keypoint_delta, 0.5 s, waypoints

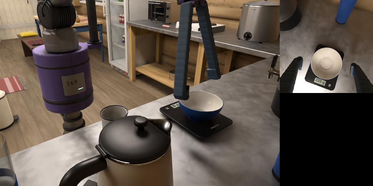R 200 297 641, 15 98 -14, -69 0 -73, 190. Camera 436, 0 45 89, 100 0 0

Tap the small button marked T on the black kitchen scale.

R432504533462499452546498540
